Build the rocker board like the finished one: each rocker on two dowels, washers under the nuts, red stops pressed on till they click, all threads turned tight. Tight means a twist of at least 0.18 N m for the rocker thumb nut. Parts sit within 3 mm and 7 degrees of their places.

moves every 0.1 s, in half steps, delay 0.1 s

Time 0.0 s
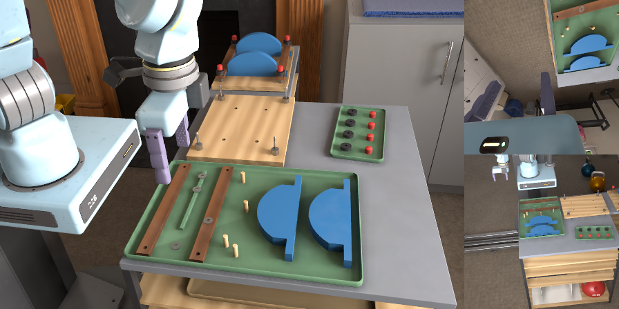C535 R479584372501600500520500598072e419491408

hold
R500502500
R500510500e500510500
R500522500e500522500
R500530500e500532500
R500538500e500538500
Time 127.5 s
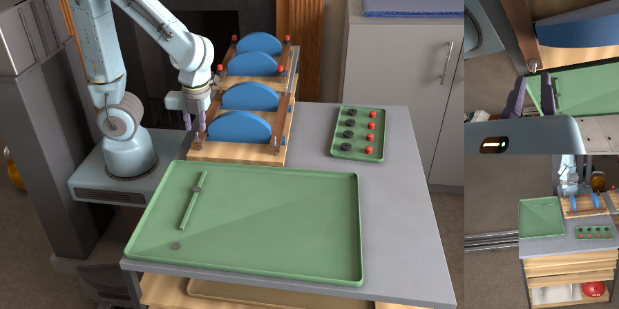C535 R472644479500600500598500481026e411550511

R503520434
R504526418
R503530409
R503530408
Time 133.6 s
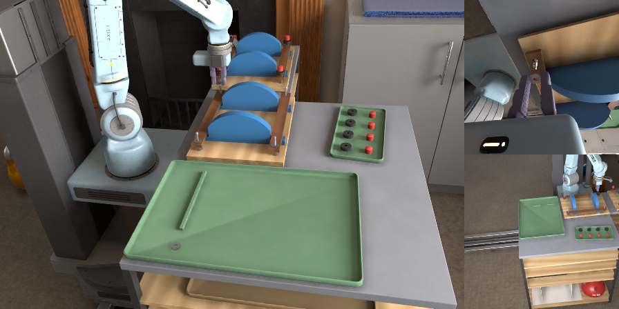C535 R483645545500600500598500481019e420550519

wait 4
R501500506
R503502510
R505504511
R503504510
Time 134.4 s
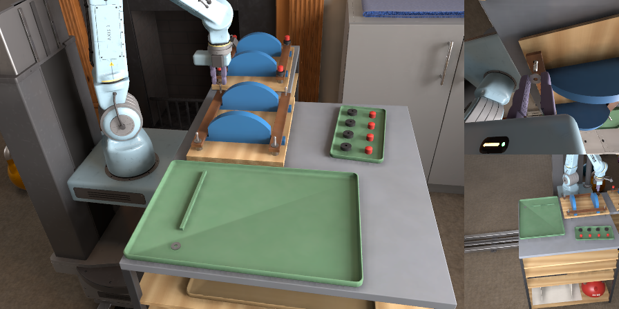C535 R484645546500600500598500481019e420550520

R501506508502500500500
R499506504
R500508498
R499508496
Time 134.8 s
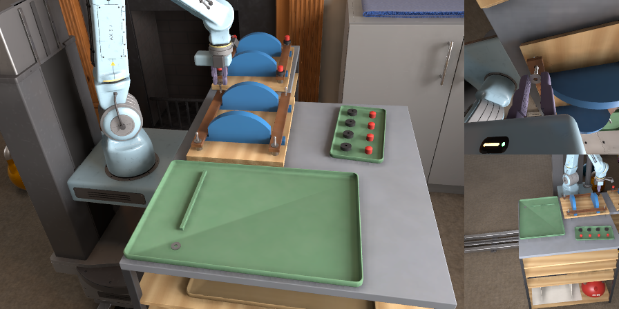C535 R484646547500600500598500481019e422551520

R500508498
R500508500
hold
R500502500
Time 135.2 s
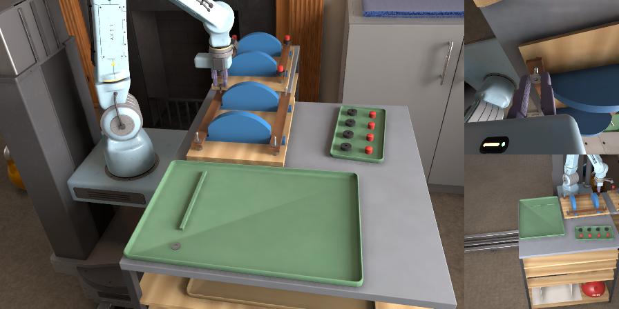C535 R484648547500600501598500481019e423551521

hold
hold
R500518500
R500532500
R500524500
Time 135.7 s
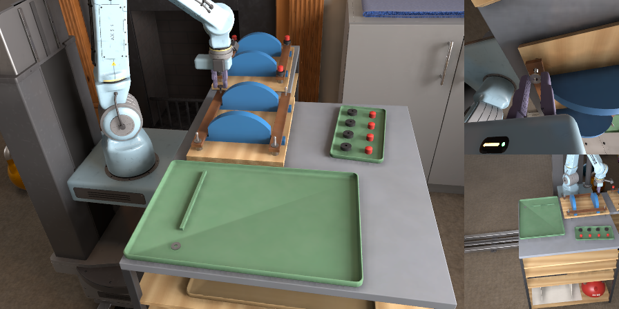C535 R484650547500600500598500481019e424551521

hold
hold
R500500500500500500510
R500500500500500500507
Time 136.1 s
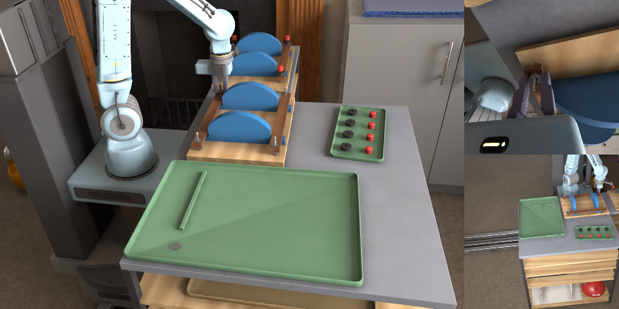C535 R484653547500600500598500481019e426551522

hold
hold
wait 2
R502476500
R502450498
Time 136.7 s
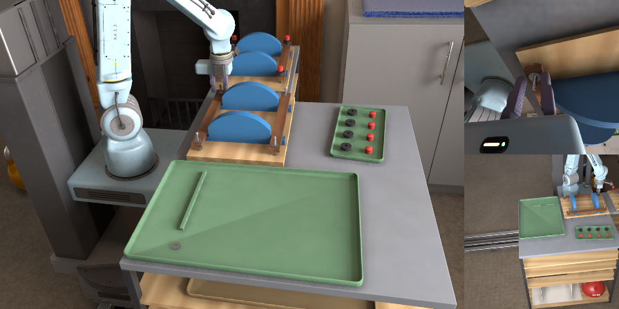C535 R484653547500600500598500481026e426551522

R503428492
R503418482
R499430462
R497454439
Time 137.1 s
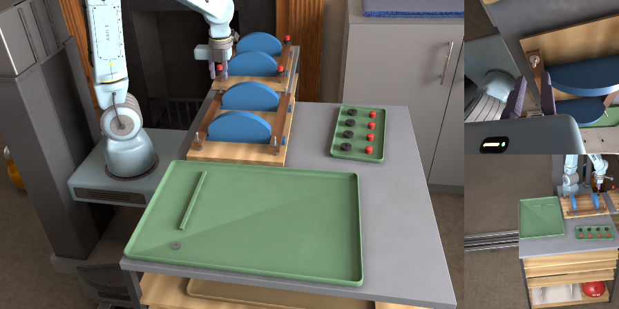C535 R485638545500600501598500481026e417550519

R492484418
R488502403
R487514395
R485516393
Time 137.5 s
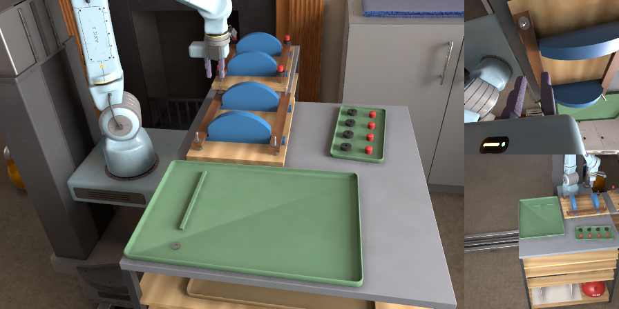C535 R483633528500600501598500481026e409550515

R485518395
R486518397
R487518395
R487518395
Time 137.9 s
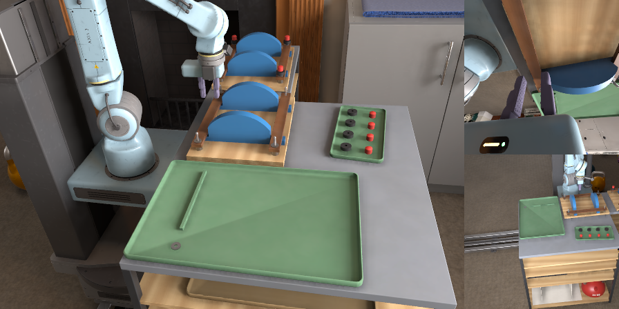C535 R480637505500600501598500481026e407550513

R487518395
R487518395
R487518395
R489518395
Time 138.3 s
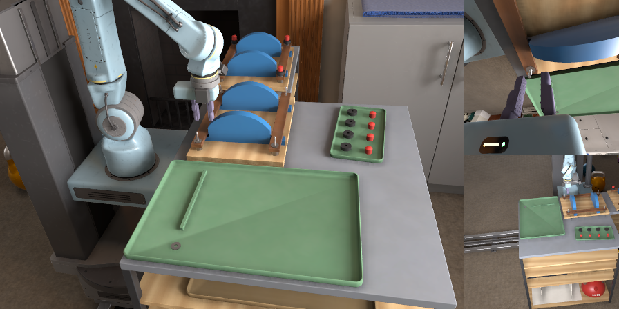C535 R477641482500600501598500481026e413550512

R489518395
R487518393
R487518395e570512474
R487518395
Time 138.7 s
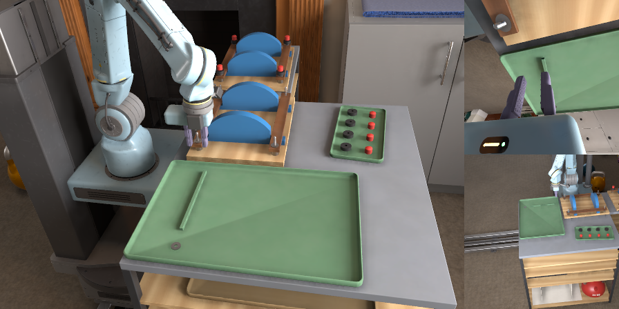C535 R474645459500600501598500481026e425551507

R487518395
R487518395
R487518395
R487518395
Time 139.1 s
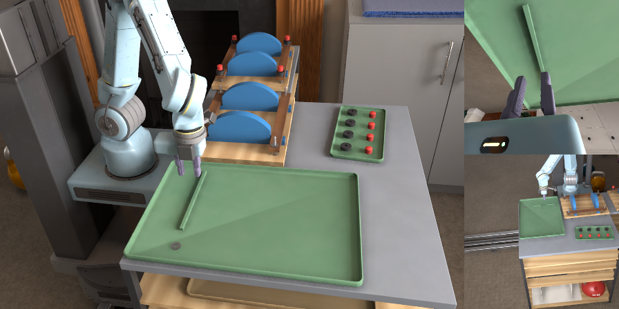C535 R471648435500600500598500481026e440556498

R487518395
R488518397
R487516405
R490514418
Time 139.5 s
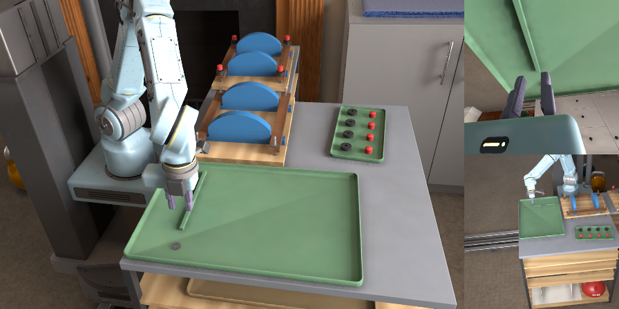C535 R468652412500600500598500481026e450564482

R494520443
R496522471
R497514490
R500504498
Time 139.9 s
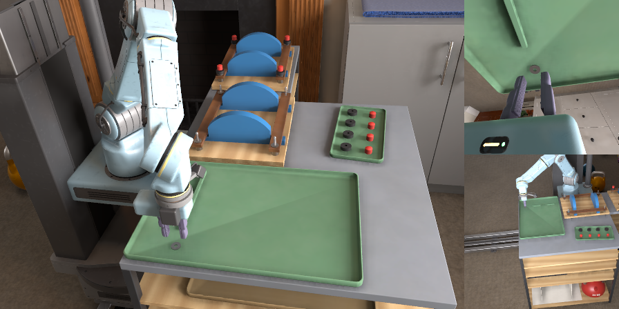C535 R466656399500600500598500481026e453570471

hold
hold
hold
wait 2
R500504500
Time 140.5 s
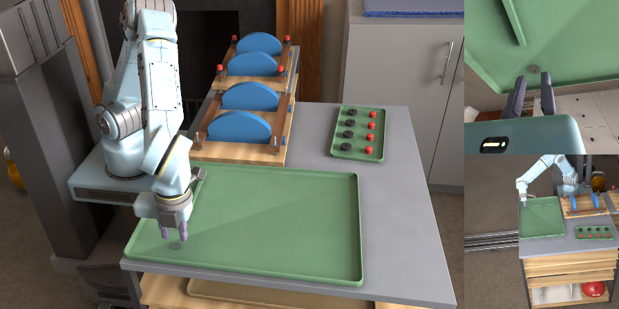C535 R466657399500600500598500481026e453571471

R498508500
R498514500
R498518500
R498522500
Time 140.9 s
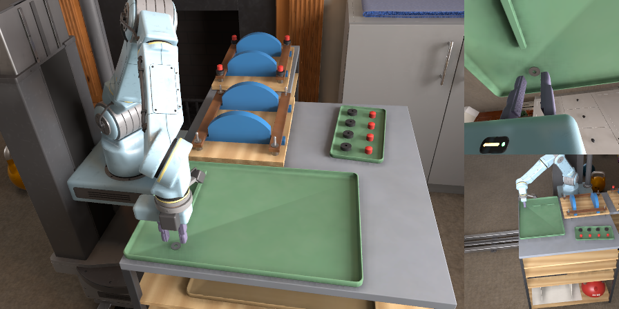C535 R466659399500600500598500481026e454571471

R498524500
R498516500
hold
hold
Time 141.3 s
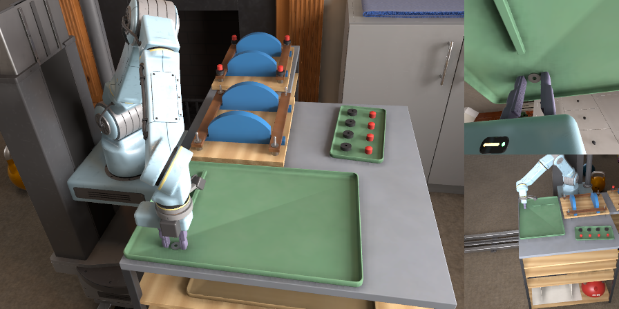C535 R466663399500600500598500481026e455572469

hold
hold
R498500500500500500474
hold
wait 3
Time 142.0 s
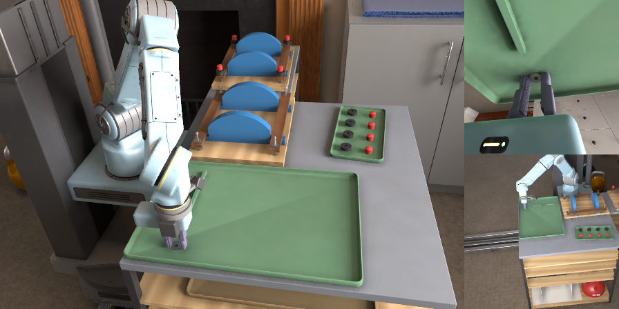C535 R465663399500600500598500481018e454572469

hold
hold
hold
R502476502
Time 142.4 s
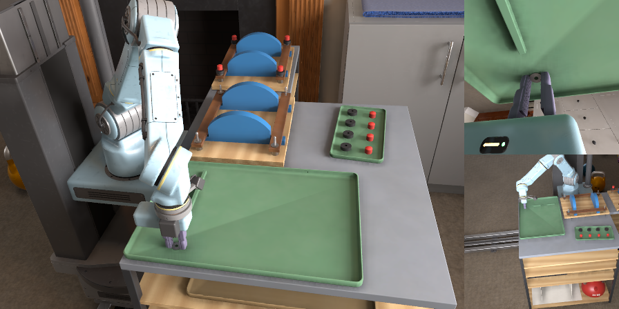C535 R465663399500600500598500481017e454572469

R505454509
R514450528
R525462550
R536468574
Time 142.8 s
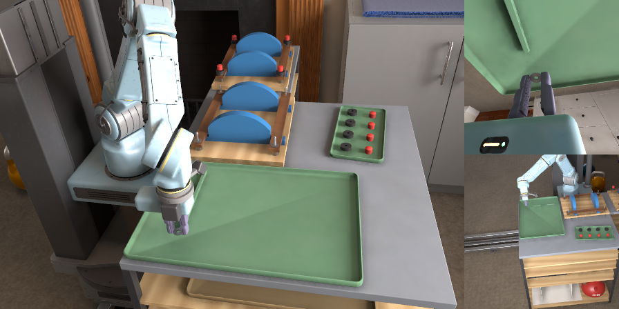C535 R468654403500600500598500481017e453569474

R546474591
R550478600
R548478600
R548478600
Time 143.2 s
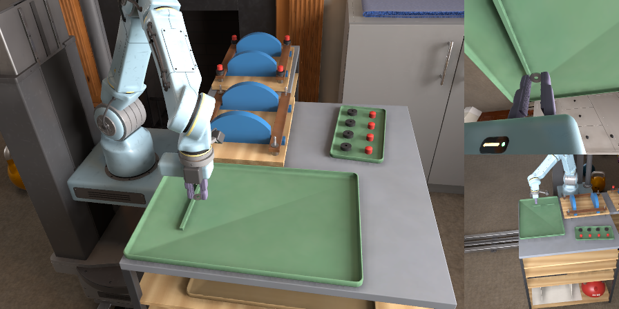C535 R477649423500600500598500481017e450562489

R549480598
R550480600
R550478600
R550478600
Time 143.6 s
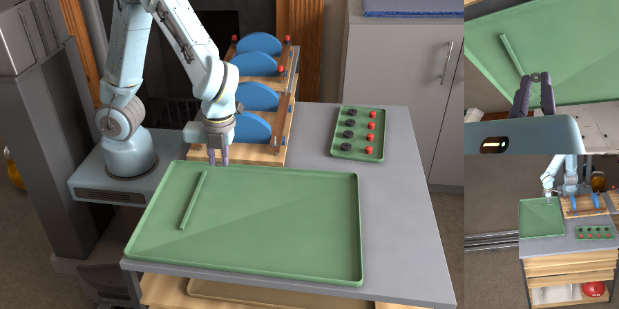C535 R488644445500600500598500481017e444557501

R551478598
R550478600500500500500
R548478600
R549478598
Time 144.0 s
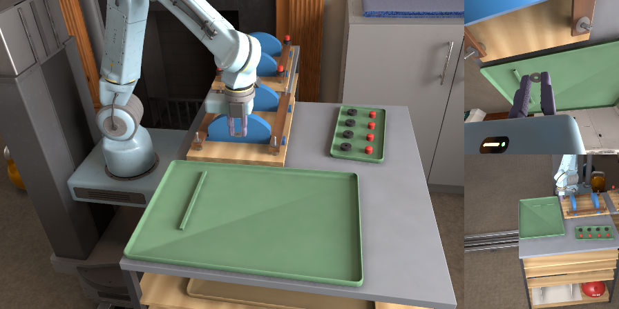C535 R499639467500600500598500481017e440554510

R551480598
R550480600
R550478600
R549478598
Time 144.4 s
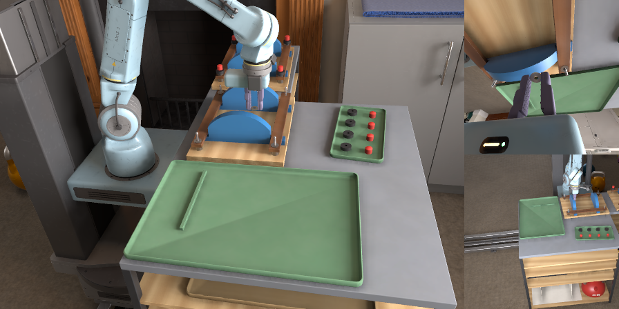C535 R510634489500600500598500481017e439554515

R549480598
R549480598
R551480598
R547484594
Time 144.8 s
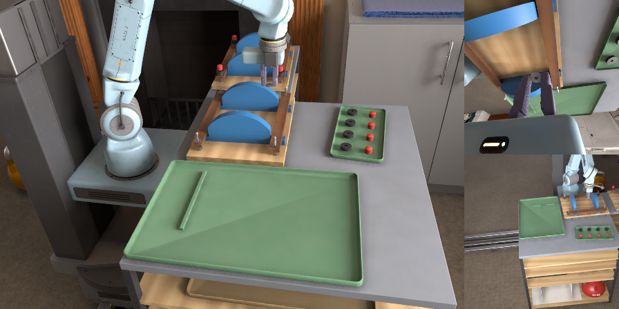C535 R521629511500600500598500481017e443555521

R542490585e531516539
R534502570
R527516554
R521528537
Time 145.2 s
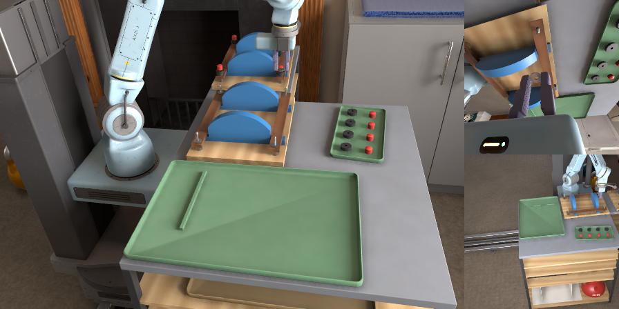C535 R529629529500600500598500481017e449559529

R516538531
R509546523
R506550515
R503546507
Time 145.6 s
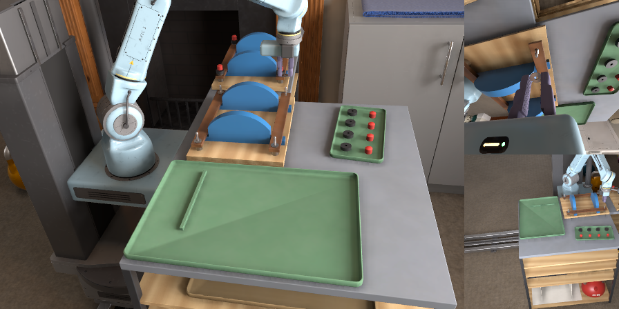C535 R532637535500600500598500481017e454561533

R502540502
R500522500
hold
hold
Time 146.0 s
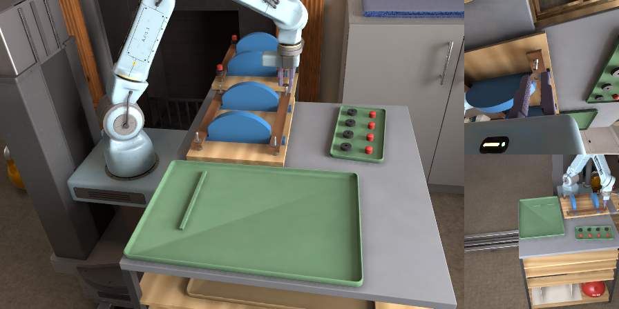C535 R533644536500600500598500481017e457563535

R500500500
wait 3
R501500504
R503502510502500498500
R502504512
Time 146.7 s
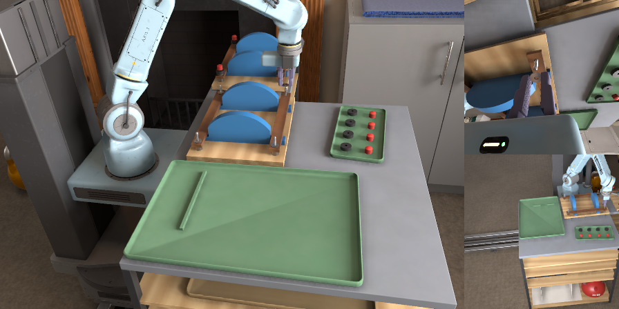C535 R533644536500600500598500481017e457563535

R503504508
R501506506
R499506504
R500508500
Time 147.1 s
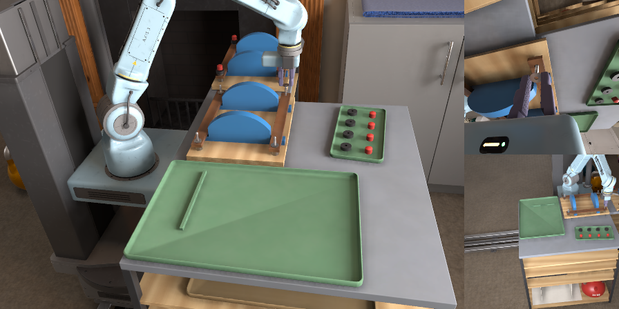C535 R533646538501600501598500481017e458563535

R501508496
R501508496
R500508500
hold
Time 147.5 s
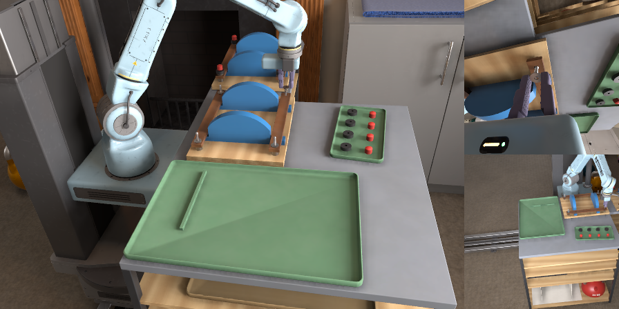C535 R533647538501600501598500481017e458564535

hold
hold
R500520500
R498538500
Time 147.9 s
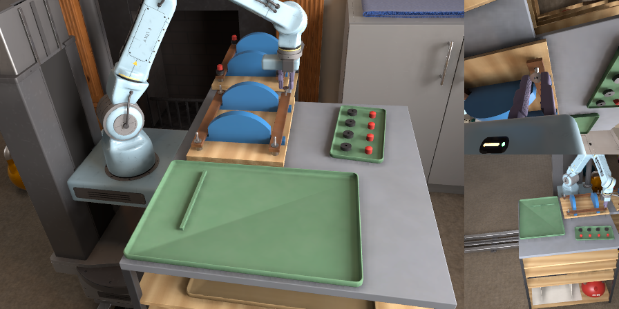C535 R533648538501600501598499481017e458564536

R500530500
R500508500
hold
hold
R500500500502500500510
